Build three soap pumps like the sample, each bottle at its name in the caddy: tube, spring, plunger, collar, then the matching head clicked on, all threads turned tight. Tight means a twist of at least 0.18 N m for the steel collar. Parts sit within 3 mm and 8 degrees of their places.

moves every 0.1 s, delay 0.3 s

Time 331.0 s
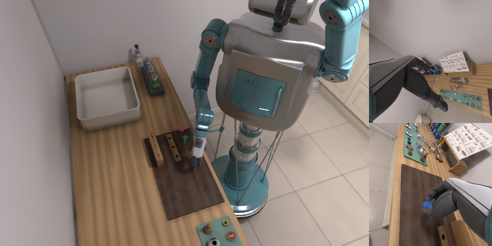C548 R514764428501600500462500408017t515531624i524561625m506564625e520723522 L553566389491598484547519586096t515512623i521394624m504394625e607584429

R456489544501518501500
R456489544501518501500
R456488544500518500500
R457488545500518500500e498483527
R457488546501518501500e499483525 Le499500502
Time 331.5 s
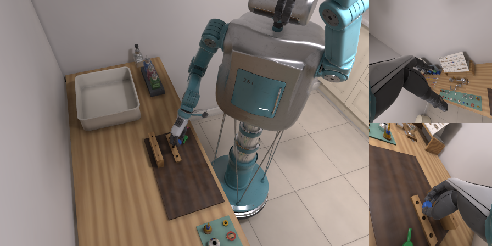C548 R491757453501600500433500425016t516531624i524561625m507564625e519716541 L553566389491598484547519586096t515512623i521394624m504394625e607584429

R459489547501519501500e502483522
R462489548501519500500e506484521
R464489550500518500500e509485520
R467490553500518501500e511485519
R469490555501518501500e512485517 Le500500500
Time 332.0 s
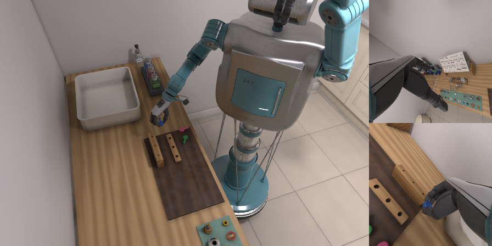C548 R469750478501600500412501452016t515531624i524561625m507564625e518707556 L553566390491598484547519586096t515512623i521394624m504394625e607584429

R472490557501518500500
R476490557501518500500
R480491558501518501500
R482492560500518501500
R485492562500518500500e518494506
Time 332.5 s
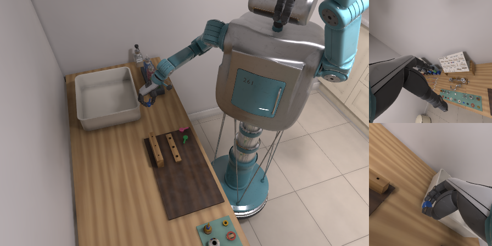C548 R453745507501600500401501484016t515531624i524561625m507564625e524698566 L553566389491598484547519586096t515512623i521394624m504394625e607584429

R489492562501518500500e519505496
R493493562501519500500e518506495
R495494562501519500500 Le499500502
R495494563501518500500e509503498
R496494563500518500500e506506496
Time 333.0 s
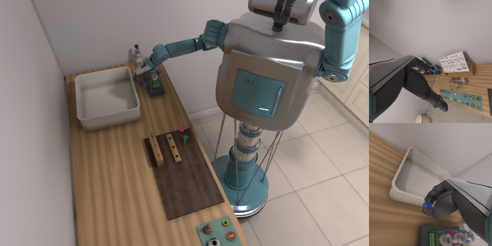C548 R445740543501600499402501521016t515531624i524561625m507564625e536695568 L553566389491598484547519586096t515512623i521394624m504394625e607584428

R498494563500518500500 Le500500500
R497493562501518500500
R496493562501518501500
R496494562501518501500
R497496561501518500500
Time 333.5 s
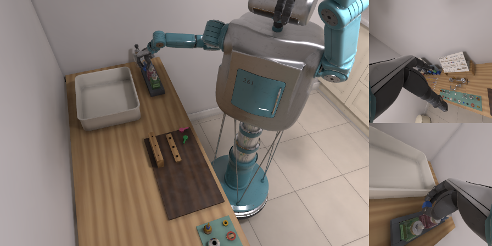C548 R444737574501600499413501549016t515531624i524561625m507564625e538696568 L553566389491598484547519586096t515512623i521394624m504394625e607584430

R497498557501517500500
R498504545501513500500
R498510530501510500500
R499508515
hold
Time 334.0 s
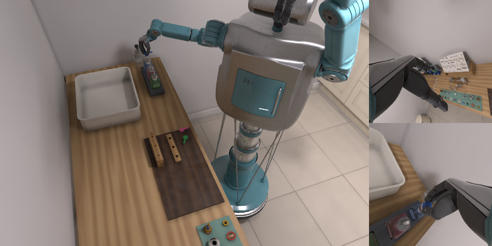C548 R443735605500600499433501574016t515531624i524561625m507564625e531691571 L553566389491598484547519586096t515512623i521394624m504394625e607584429

hold
hold
Rt504532486m498482491
R499501500
hold
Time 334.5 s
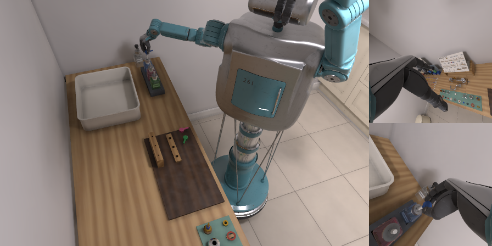C548 R443737611500600499438501578016t515531624i524561625m507564625e528691571 L553566389491598484547519586096t515512623i521394624m504394625e607584429

hold
hold
R499502499502502500500
R498504499503504501500
R498505499
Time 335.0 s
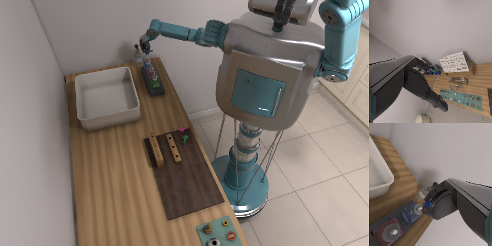C548 R442738611500600500437500578016t516531624i524561625m505563625e528691571 L553566389491598484547519586096t515512623i521394624m504394625e607584429

R499504500
R500504500
R500503500
hold
hold
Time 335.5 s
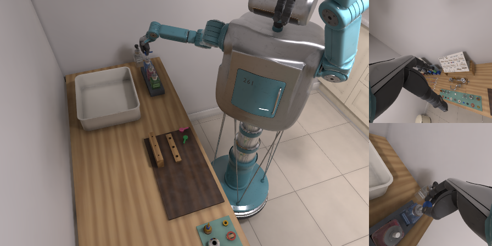C548 R442739611499600502440498580016t516531624i524561625m505563625e527693570 L553566389491598484547519586096t515512623i521394624m504394625e607584429

hold
R500503500
R500505500t502531486m501484492
R501508500
R501512500
R500513501
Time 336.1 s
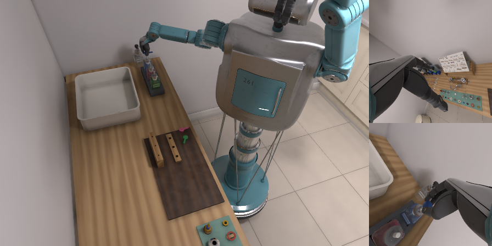C548 R442740611499600502440498580016t516531624i524561625m505563624e527693570 L553566389491598484547519586096t515512623i521394624m504394625e607584429

R500513500
R501514500
R502514500t503533486m499485495
R502514500
R502514501
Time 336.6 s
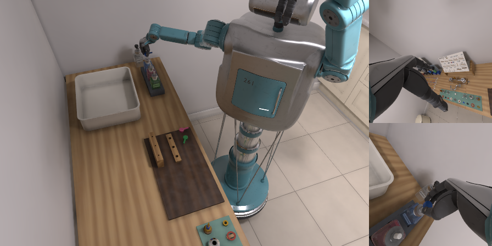C548 R441742611498600503440497580016t516531624i524560625m506563624e527694569 L554566389491598484547519586096t515512623i521394624m504394625e607584429

hold
R501512500
R501512500
hold
hold
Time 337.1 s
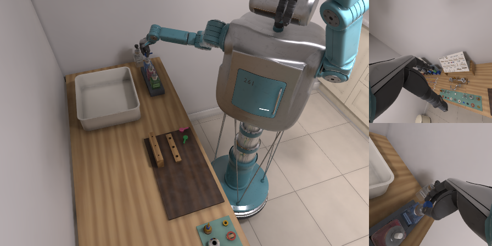C548 R442743611498600503440497580016t515531624i524560625m506563624e527694569 L554566389491598484547519586096t515512623i521394624m504394625e607584429

R501508500
R501504500
R501502500
R501500500
R501499500
R500498500i497485494m499483493
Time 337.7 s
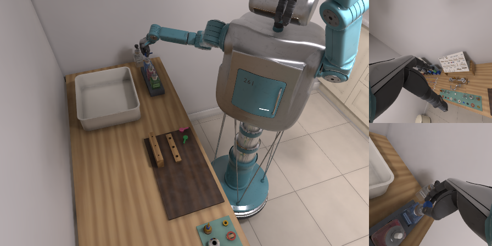C548 R442743611499600503440497580016t515531624i524561625m506564625e527694569 L554566389491598484547519586096t515512623i521394624m504394625e607584429

hold
hold
hold
hold
hold
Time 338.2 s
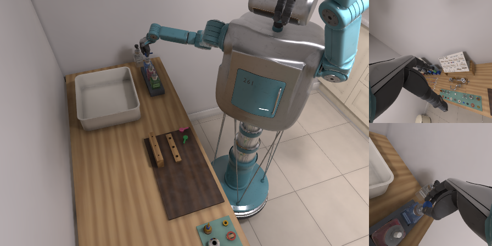C548 R442742611499600502440498580016t515531624i524561625m505564625e527694569 L553566389491598484547519586096t515512623i521394624m504394625e607584429

Rt502517495i499492498m501491497
R500500500500499500500t500501500i500499500m500499500
Rt500499500i500501500m500501500
R501500500500501500500t500499500i500502500m499502500
Rt500499499i500502499m500502499
R500498500t500498500i500503500m500502500
R500486500t500492500i500509500m500509500
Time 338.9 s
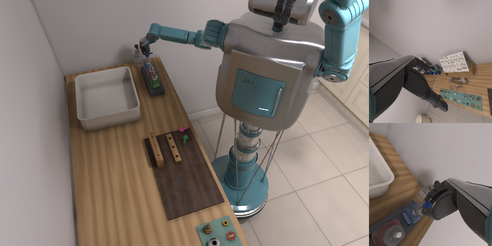C548 R442742611499600502440498580020t515529624i524562625m505565626e527694570 L553566389491598484547519586096t515512623i521394624m504394625e607584429

R500474496500498500500t500489500i500512500m501511500
R505473480500490500500m501508500e513497503
R511479462500482499500e523506497
R515491450500477499500
R516502444500474500500m501500500
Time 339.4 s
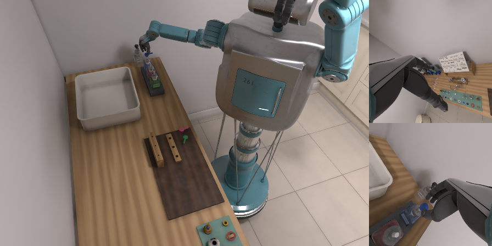C548 R442736610499600502440498580035t515522624i524571625m505573625e528692571 L553566389491598484547519586096t515512623i521394624m504394625e607584429

R516509442499472500500
R517511442499472499500
R518512443499472499500
R519513443499472499500
R520513443499472500500
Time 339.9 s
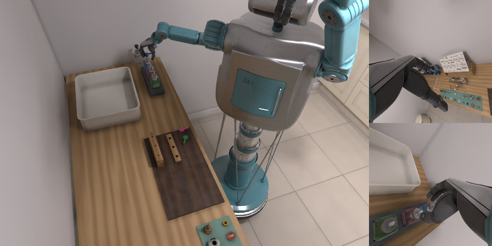C548 R449732585498600503413497548044t515517624i524576625m506576625e543695568 L553566389491598484547519586096t515512623i521394624m504394625e607584429

R521513443499472500500
R522514444499472499500
R523515444499472499500
R525516445499472499500
R526516446499472499500
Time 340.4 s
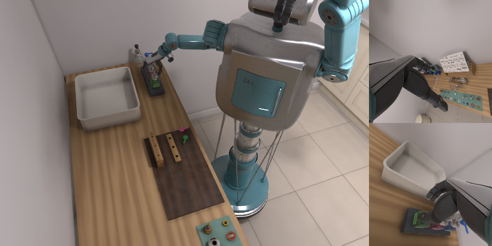C548 R458738555498600502400498500044t515517624i524576625m507576625e555695565 L553566389491598484547519586096t515512623i521394624m504394625e607584429

R527516448499472499500
R528517449499472499500
R530518450499472500500
R531518451499472500500e487499505
R532518451500472499500e482502506
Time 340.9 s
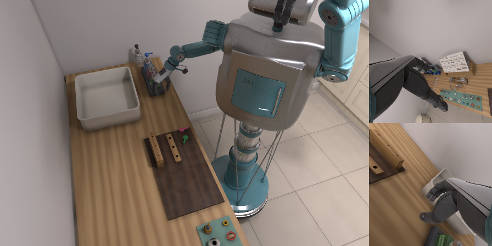C548 R471746526499600501413499451044t515517624i524576625m507576625e558693565 L553566389491598484547519586096t515512623i521394624m504394625e607584429

R532519452500473499500e479508501
R530520454500474499500e476512498
R527521458500475499500e470513497
R520521469500480499500e472511497
R513519481499485500500
